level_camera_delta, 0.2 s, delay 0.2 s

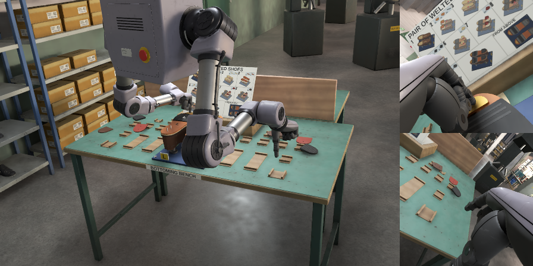R 261 617 1253, 11 99 11, 52 -15 84, 71, tips 16 -12 123, 26 105 125, 5 44 74, -11 40 66, -27 38 59. L -104 691 1893, 13 96 24, -43 28 -86, 0, tips 21 -44 80, 20 -42 123, 5 -44 75, -11 -40 66, -27 -38 60. Base. Camera 837, -3 40 92, 100 7 0

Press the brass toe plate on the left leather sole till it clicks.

R500500498500500500499t500500500i500500500m500500500r500500500l500500500 L497524496498500501500t501500499i500495502m500500500r500500500l500500500 B500500500
